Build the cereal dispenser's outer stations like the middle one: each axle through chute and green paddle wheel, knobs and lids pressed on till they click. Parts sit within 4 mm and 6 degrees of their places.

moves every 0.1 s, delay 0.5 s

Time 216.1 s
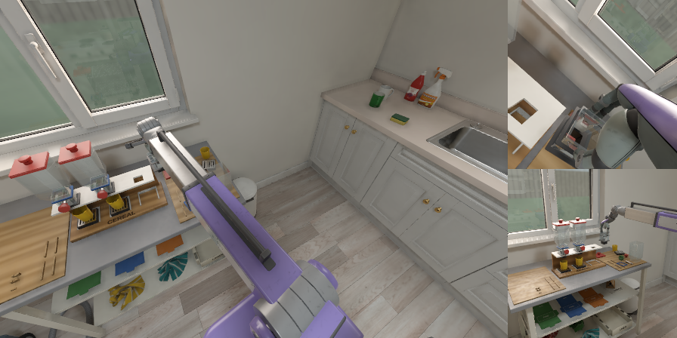C545 R386651422498600502442497582053t515512622i524580623m506580623r492529564l483531557e425605383

R493519495499503500500t502523495
R501514499
R503505500500500500500
hold
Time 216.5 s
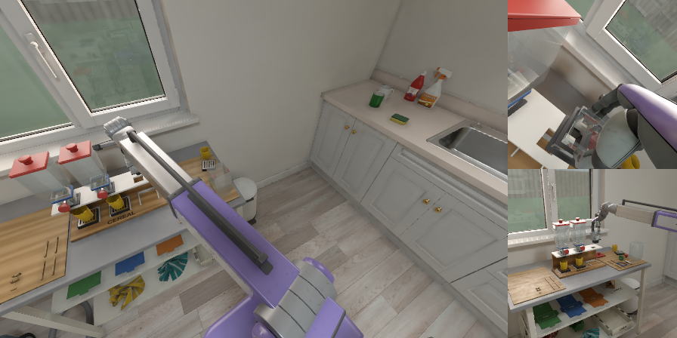C545 R367647412499600500447500585053t515512622i524580623m506580623r492529564l483531557e407599375

hold
hold
hold
hold
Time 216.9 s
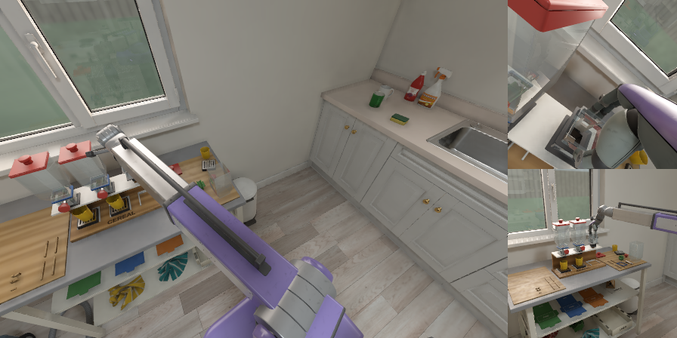C545 R363653410499600498451501587053t515512622i524580623m506580623r492529564l483531557e401604373

R503498501
hold
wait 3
R502500498500501500500
R501502498
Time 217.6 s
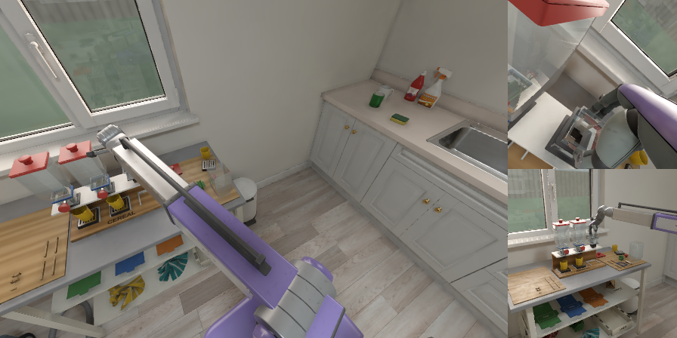C545 R364653410500600498450501587053t515512622i524580623m506580623r492529564l483531557e401605373

R501503498
R501504499
R502504499
R502505500
R502504500
R502504500
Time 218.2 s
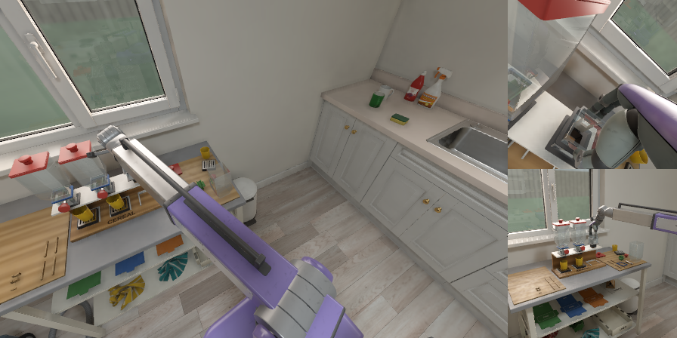C545 R364654410500600498451502587053t515512622i524580623m506580623r492529564l483531557e400605373

R502504500
R502504500t503524495m500488498
R502504500
R502504499
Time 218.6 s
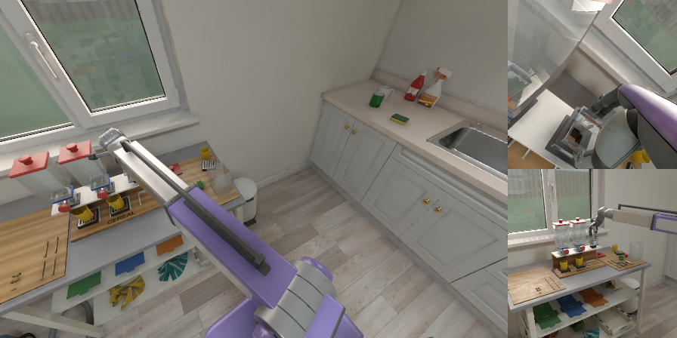C545 R364656410500600498451502587053t515512622i524580623m506580623r492529564l483531557e400607373

R501504499
R501504499
R501505500
R502504500
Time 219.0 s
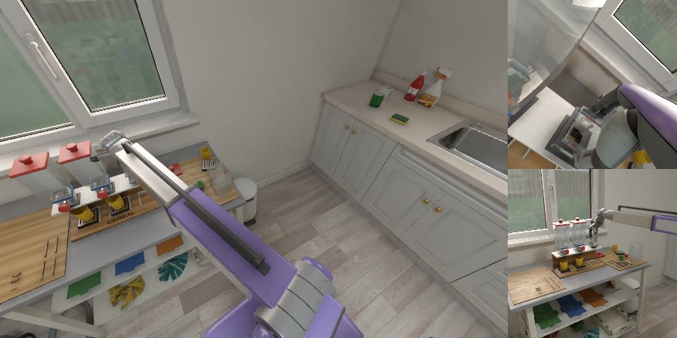C545 R364658410500600498451502587053t516512622i524580623m507580623r492529564l483531557e401609373

R502502500
hold
hold
R501499499499500501500t500512498i499493500m500494499r500500499
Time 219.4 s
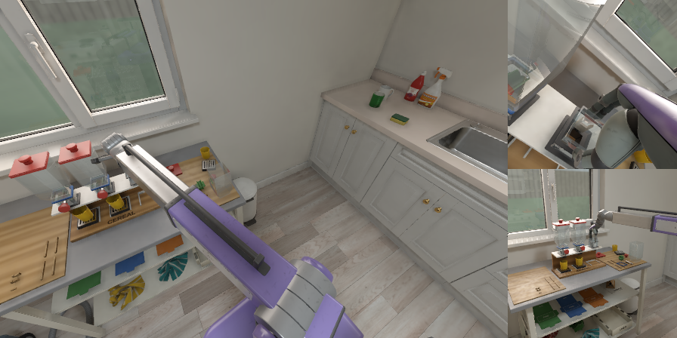C545 R364661410500600498451502587053t516512622i524580623m507580623r492529564l483531557e400611373

Rt500499500i500499500m500499500r500500499l499500500
Ri500501500m500501500r499500500l499500500
Rr499500500l501500500
Rt501499500i500501500m500501500r500501500l501500500
Ri500501500m500501500r501500500
R502499500t501495500i500505500m500505500l500500501
